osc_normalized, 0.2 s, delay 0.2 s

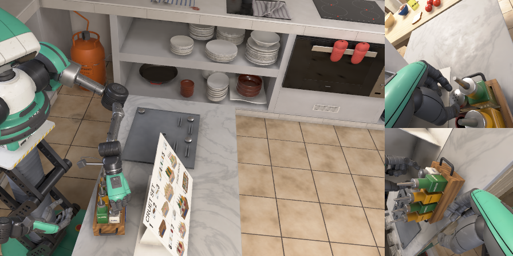R 322 -194 139, -2 100 -7, 68 -4 -74, 30, tips 15 24 125, 21 70 125, 4 69 125, -12 70 122, -28 72 109. L 482 -120 129, -1 1 -100, -64 77 1, 15, tips 15 -26 124, 15 -68 125, 7 -44 74, -10 -40 66, -21 -39 59. Base. Camera 917 -818 1232, -19 73 -66, 94 32 9

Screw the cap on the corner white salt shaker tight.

[0.000, 0.000, 0.000, 0.000, 0.000, 0.000, 0.37, 0.000, 0.000, 0.000, 0.000, 0.000, 0.000, 0.000, 0.000, 0.000, 0.000, 0.000, 0.000, 0.000, 0.000, 0.000, -0.001, -0.004, -0.059, -0.006, -0.012, -0.011, 0.97, 0.000, -0.061, -0.015, 0.007, 0.061, -0.015, 0.000, 0.000, -0.019, 0.000, 0.001, -0.011, -0.002, 0.001, -0.011, 0.000, 0.000, 0.000]
